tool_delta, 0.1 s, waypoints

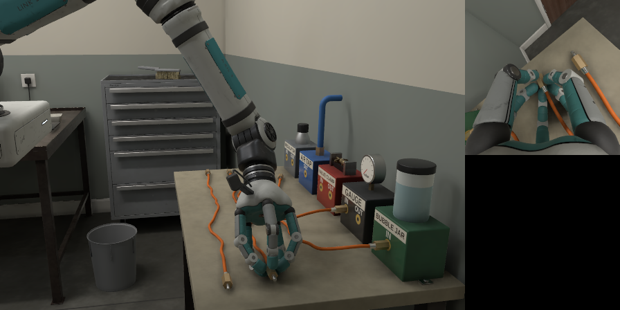R 62 359 637, 8 69 -72, -8 72 68, 22, tips 0 -23 145, 14 -4 144, 10 13 145, -9 14 145, -16 -5 144. Base. Camera 384, 0 26 97, 100 0 0

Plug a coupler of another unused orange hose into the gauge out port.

R499500500501500500498t500500500i500500500m498498499r500498499l501500499 B500500500
